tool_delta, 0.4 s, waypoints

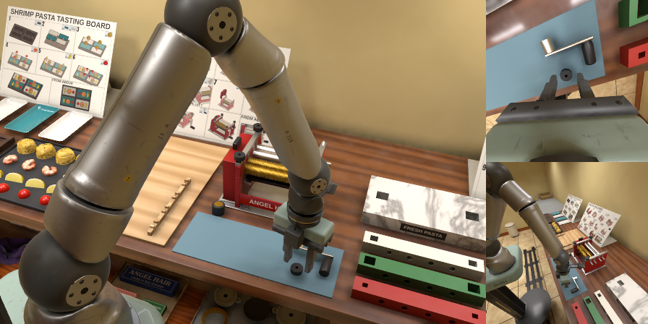R 128 735 670, 0 100 0, 82 0 -57, 39. Base. Camera 777, 1 59 81, 100 -2 0

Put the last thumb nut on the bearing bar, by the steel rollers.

R499499523501500502500 B500500500
